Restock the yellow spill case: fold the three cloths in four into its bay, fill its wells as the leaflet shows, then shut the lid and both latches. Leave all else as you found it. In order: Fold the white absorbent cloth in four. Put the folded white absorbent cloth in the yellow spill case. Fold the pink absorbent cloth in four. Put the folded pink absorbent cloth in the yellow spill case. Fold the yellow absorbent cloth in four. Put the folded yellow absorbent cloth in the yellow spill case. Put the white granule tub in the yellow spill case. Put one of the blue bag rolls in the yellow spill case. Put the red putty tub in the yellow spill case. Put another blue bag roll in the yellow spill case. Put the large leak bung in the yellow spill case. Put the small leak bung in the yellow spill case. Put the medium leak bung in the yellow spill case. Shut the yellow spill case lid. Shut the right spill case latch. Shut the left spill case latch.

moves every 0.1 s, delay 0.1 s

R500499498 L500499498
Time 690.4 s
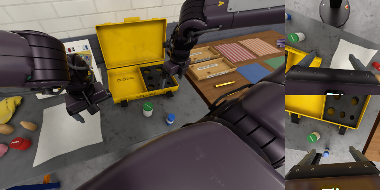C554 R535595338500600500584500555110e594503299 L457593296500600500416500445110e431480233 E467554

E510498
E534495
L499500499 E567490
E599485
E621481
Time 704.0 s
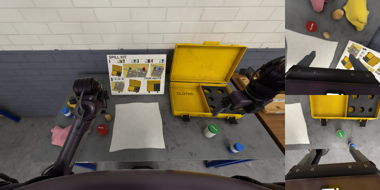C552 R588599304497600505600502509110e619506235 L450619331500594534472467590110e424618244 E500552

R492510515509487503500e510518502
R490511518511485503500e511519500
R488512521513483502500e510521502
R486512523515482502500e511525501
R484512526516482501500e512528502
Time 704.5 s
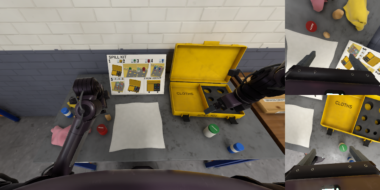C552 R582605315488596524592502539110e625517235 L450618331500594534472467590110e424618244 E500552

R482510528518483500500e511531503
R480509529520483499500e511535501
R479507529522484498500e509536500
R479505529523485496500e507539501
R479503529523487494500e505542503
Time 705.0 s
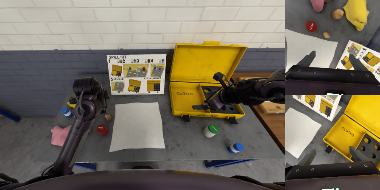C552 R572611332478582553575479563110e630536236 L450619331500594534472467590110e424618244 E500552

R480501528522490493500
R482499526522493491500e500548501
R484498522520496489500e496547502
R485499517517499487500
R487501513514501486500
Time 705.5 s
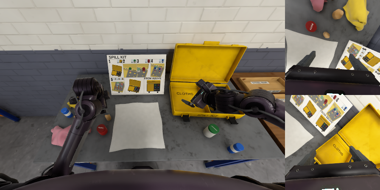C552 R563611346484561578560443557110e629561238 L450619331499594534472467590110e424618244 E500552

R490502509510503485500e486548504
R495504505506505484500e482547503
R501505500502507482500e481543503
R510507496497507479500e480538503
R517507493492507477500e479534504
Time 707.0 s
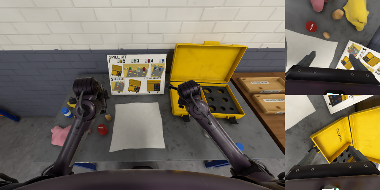C552 R557623344525585546532448580110e587612249 L450619331500594534472467590110e424618244 E500552

R471503496491495508500e470509512
R472502496492495508500e473507511
R474501495493494507500e475505509
R476500495494494507500e478504508
R479499496495495506500e481503507
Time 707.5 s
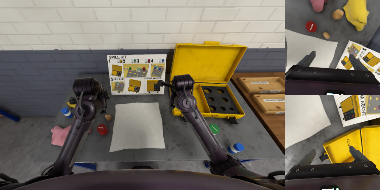C552 R542624342507594534529466589110e574616254 L450619331500594534472467590110e425618244 E500552

R483498497497496505500e484502506
R487498497498497504500e488501504
R491499497498498503500e492500503
Re495500503
hold
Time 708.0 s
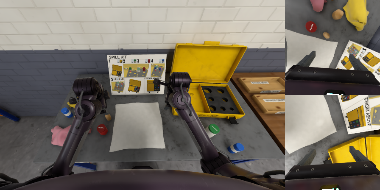C552 R536624341500596529526472592110e569616256 L450619331500594534472467590110e425618244 E500552

hold
R500499499
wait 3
R500499498
hold
hold
R496510508497497499488 L502512510497502500488
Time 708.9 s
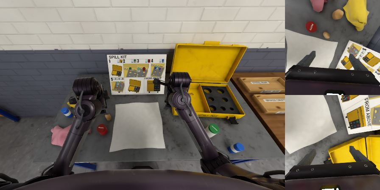C552 R535624341500596530526472592110e569616256 L450618331500594534472467590110e425618244 E500552

R491520516494495499477 L503525522494505501477
R489524520494494499500 L503530527492506501500
R490523519494494499465 L503529525492506501465
R490522516494494499500 L504527521493506501500
R491521513494494499467 L503525518494506501469
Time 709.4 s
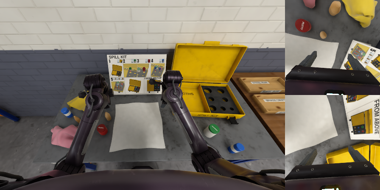C552 R531635350499598519517482597089e558615262 L452632342501598522481479596087e436618252 E500552

R493521512494494500500 L503524516494506501500
R494521511494494500485 L502524515493506501486
R495521510495495499500 L501524514493505501500
R496521509495495499488 L502524512493505501489
R498520507494494499500 L501523508493506501500
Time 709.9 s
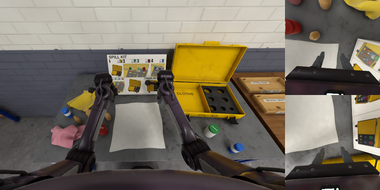C552 R527647357499600507506493600045e550611269 L453647352501600508492493599045e443615262 E500552

R498520505494494499500 L501521505494506501500
R499519504 L500520504497503501500
R500519503 L500520504
R501519503 L500519504500500500500
R501519503500500500500 L501519503
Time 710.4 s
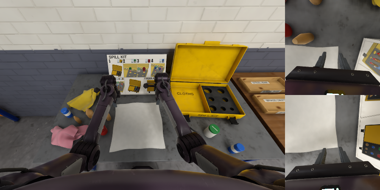C552 R526659360500600500499500600040e546608272 L453659355500600500499500600040e446613266 E500552

R500518502 L501519502
R500516501 L500516501
R500510500 L500509500
hold
L500499498
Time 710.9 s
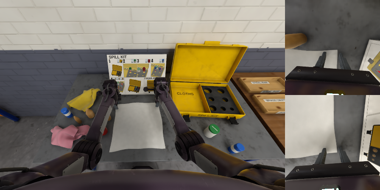C552 R526667362500600500499500600040e545607273 L453667356500600500499500600040e447612266 E500552

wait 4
L501499499
hold
hold
hold
R501500499 L500500499
R501502499 L500502499
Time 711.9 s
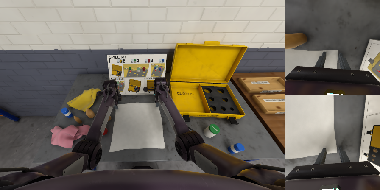C552 R526667362500600500499500600040e545607273 L453667356500600500499500600040e447612266 E500552

R500502499 L500502499
R500502498 L500502499
R500502498 L500502499
R500503498 L501502499
hold
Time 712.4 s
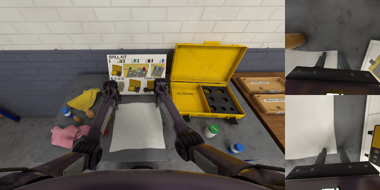C552 R526668362500600500499500600040e545607273 L453669357500600500499500600040e447612266 E500552

L500502499
hold
hold
R501502499500500500494 L500502499500500500494
hold
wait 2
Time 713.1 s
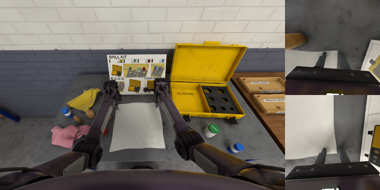C552 R526668362500600500499500600040e545607274 L453669357500600499499501600035e447612267 E500552

hold
hold
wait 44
R501502498501500500494 L500502499501500500493
hold
R501503499500500500500
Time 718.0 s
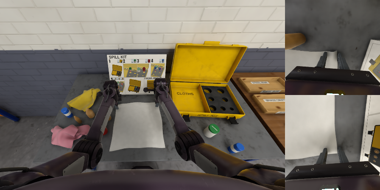C552 R526668362500600500499500600034e545607274 L453669357500600500499500600035e447612267 E500552

L500502499500500500504
hold
hold
hold
hold
R501502498500500500494 L500502498500500500494
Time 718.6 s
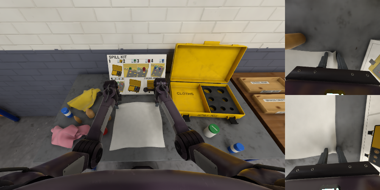C552 R526668362500600500499500600028e545607274 L453669357500600500499500600029e447612267 E500552

hold
hold
hold
hold
hold
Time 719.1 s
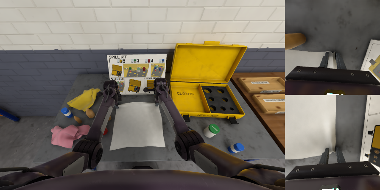C552 R526668362500600500499500600023e545607274 L453669357500600500499500600023e447612267 E500552

R501503498500500500494 L500502499500500500494
hold
hold
hold
hold
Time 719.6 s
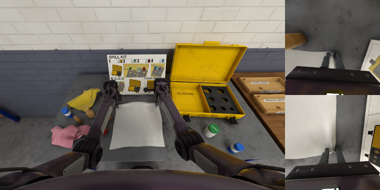C552 R526668362500600500499500600020e545607274 L454669357500600500499500600017e447612267 E500552

hold
R501502499500500500494 L500502499501500500494
hold
hold
hold
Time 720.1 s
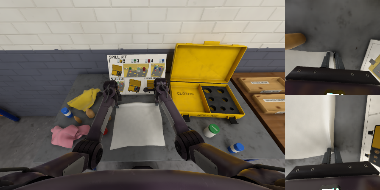C552 R526668362500600499499501600011e545607274 L454669357500600500499500600017e447612267 E500552

hold
hold
R500503499501500500497 L500502499500500500497
L500502499500500500497
R501503498 L500502499500500500497
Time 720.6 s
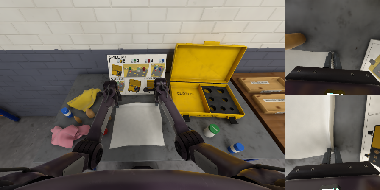C552 R526668362500600500498500600011e545607274 L454669357500600500499500600006e447612267 E500552

hold
L500502498500500501505
hold
R501503498500500500495 L499502498500500500495
hold
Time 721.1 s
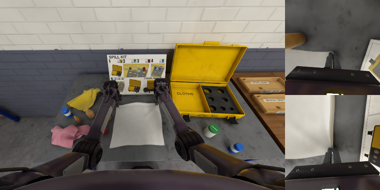C552 R526668362500600500498500600003e545607274 L454669357500600500499500600005e447612267 E500552

L500502498
hold
L500502499
hold
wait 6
R501491494 L500491494
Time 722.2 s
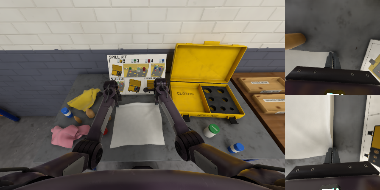C552 R526668362500600501498499600002e545607274 L454669357500600500499500600002e447612267 E500552

R501480490501501500500 L500480490501500500500
R501474488503501500500 L500474487503500500500
R501475484502500500500 L501474485
R502477483502500500500 L501477484502499500500
R501480484502500500500 L501480484502500500500
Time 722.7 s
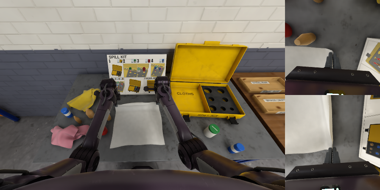C552 R526656355500600504499496600002e549612266 L454656350500600504499496600002e444616259 E500552

R501481483504500500500 L501481483504500500500
R501481481506500500500 L501481481505500500500e489505483
R501481478506500500500 L501481477506500500500
R501482476506500500500e517506483 L501482476506500500500
R502484474506500500500 L501484475506500500500
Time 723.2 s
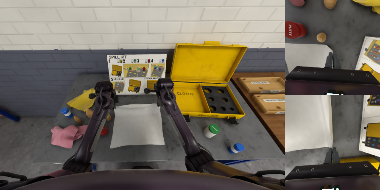C552 R527646345500599514499486599002e557617256 L454646340500599514499486599002e438619248 E500552

R502486474506500500500 L501486474506500501500
R501490474506500500500 L502490473507500501500
R501494474506500500500 L502494473507500500500
R501499473506500500500 L501498473506500499500
R501504472507500500500 L501503473506500500500
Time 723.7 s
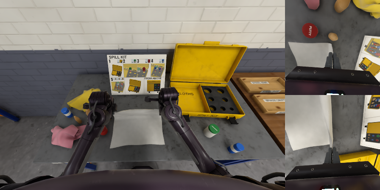C552 R527642330500597526499474597002e568619243 L455642325500596526499474596002e431620231 E500552

R501509472507500500500 L502509473506500500500
R502512472506500500500 L502512472507500500500
R502513473506500500500 L501514473507500500500
R501514474507499500500 L501515474506500500500
R501515475506499500500 L501515475506500500500
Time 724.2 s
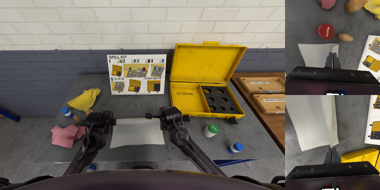C552 R528648316500592538499462592002e584616229 L456649311500593538499462593002e423615210 E500552

R501515477505500501500 L501514476505500501500
R500515478504500501500 L501515478504500501500e485485478
R500516479504500500500 L501517479504500500500e494486476
R501518480504500500500 L501518479505500500500
R501517481504500500500e521486515 L501517481505500500500
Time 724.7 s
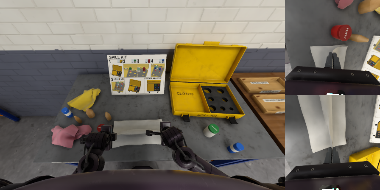C552 R529658305499589546499454589002e600607228 L456658299499589546499454589002e415606196 E500552

R500510487 L501510488
hold
hold
hold
R500499500501500500500
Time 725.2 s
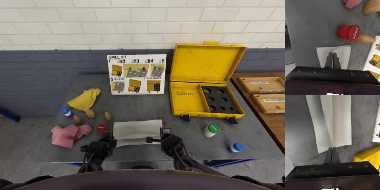C552 R529660302499588547499453588002e603605230 L456660297500588548499452588002e415604193 E500552

hold
hold
R500500499
hold
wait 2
R500502495502500500500 L500502495502500500500
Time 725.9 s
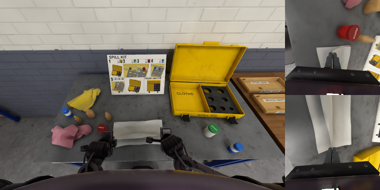C552 R529660302499588548499452588002e603605231 L456660297500588548499452588002e415604193 E500552

R500504491503500500500 L500504492503500500500
R501503492503500500500 L500504492504500500500
R501502494503500500540 L500503494503500500540
R501501497502500500540 L500501497502500500540
R500500499501500500540 L500500499501500500540
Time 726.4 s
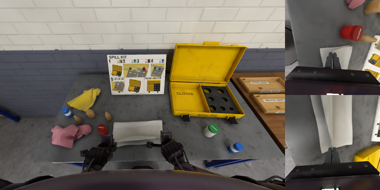C552 R529662299499585552499448585002e605603235 L456662294500585552499448585002e413601190 E500552

R500500500500500500540 L500500499500500500540
R500500500500500500540 L500500499500500500533
R500500499500500500536
L500499499
hold
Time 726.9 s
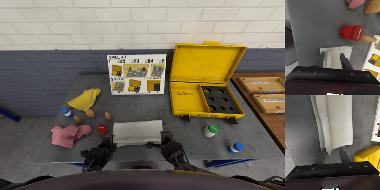C552 R529662299499585552499448585046e605603235 L456662294500585552499448585050e413601190 E500552

hold
hold
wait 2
R490498505495500501490 L507499506495500499490
R482497510490499503480 L514499512489501497480
R484498511488499503500 L515498514487501496500
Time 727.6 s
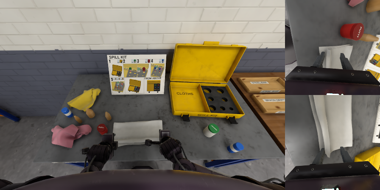C552 R524662302497589545500455589048e600607229 L460662297502589545498455589050e417605194 E500552

R487499509487499503472 L514498512487501496470
R487499508487499504500 L513499511488501496500
R488500506487499504490 L512499509488501496481
R489499505488499504500 L511499506487501496500
R490499504488499503491 L510499505487501496490
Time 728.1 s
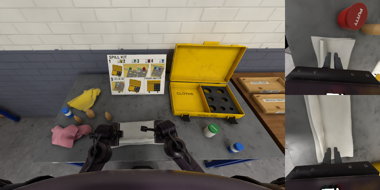C552 R518662306490597522500478598009e568619216 L467662303509597522498478598010e437616204 E500552

R492499502487499503500 L509500502487501496500
R493500499488499504500 L508500499488501496500
R494504498492500503500 L506504498492501498500
R495510498 L504510499
R497512498 L503513499500500500500
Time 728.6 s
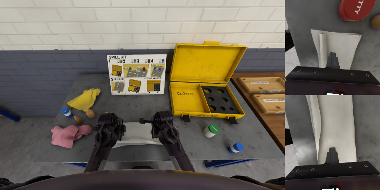C552 R514664306485599504500496600000e553620219 L470664303515599505499495600000e447619212 E500552

R498512498 L503512498
R499508498 L502507497
R500503495 L500502495
R500499492 L500500492
R500499488 L500499488
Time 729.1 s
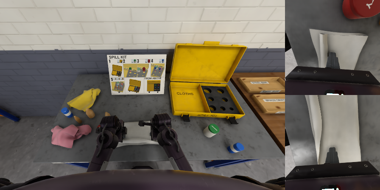C552 R513668304485599504500495600000e553620217 L471668301515599505498495600000e447618209 E500552

R501499485 L500499484
R501499483 L500499483
R500500482 L500500482
R500500482 L501500483
R500499484 L501500484
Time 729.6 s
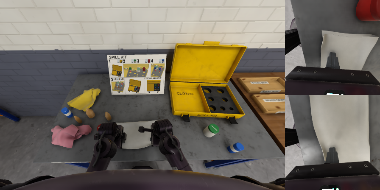C552 R514668295485599505500495600000e558618210 L471668292515599505498495600000e444615202 E500552

R500499486 L500499485
R500500488 L500500488
R500499491 L500499492
R501495494 L500495495
R501490497 L499490497
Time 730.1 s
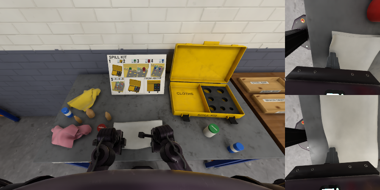C552 R514667290485599505500495600000e561616206 L471667287515599505498495600000e442613197 E500552

R501483498 L499482497
R502475498 L498475497
R503470498 L497470498e487502506
R502470498 L498470499e487503508
R501480499 L499480499e493502506
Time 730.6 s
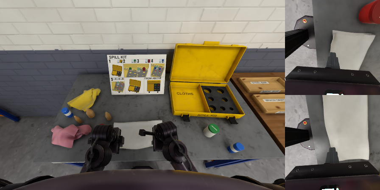C552 R515653289485599505500495600000e564617208 L470653287515599506498495600000e436613199 E500552

Le498501502
hold
hold
R500499494500507501510 L501499508499507499510
R499499490499514502500 L501499518498514499500
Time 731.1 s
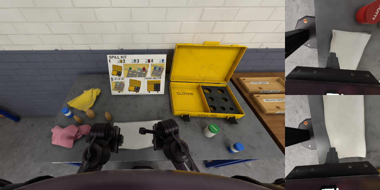C552 R515651289484599505504495600000e565617208 L470652288515599504503496600000e438614201 E500552

R498500490499516502500 L503499522498516499500
R497500491499515502515 L504500521498516498515
R497500493499515502500 L504500519498516498500
R496499493499516502505 L504499518498517498505
R495499495499516502500 L504499518498517499500
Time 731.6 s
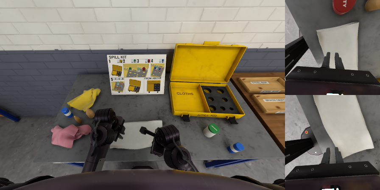C552 R513651284483598508534498594020e571615206 L472652300519598494534499594020e450619216 E500552

R494500497499516502506 L505499518499516499506
R494500499499516502500 L505500518500516499500
R493500500500516501506 L506501518500516500506
R491501501500516500500 L508501518500516500500
R490502502500516500507 L509501518500516500507
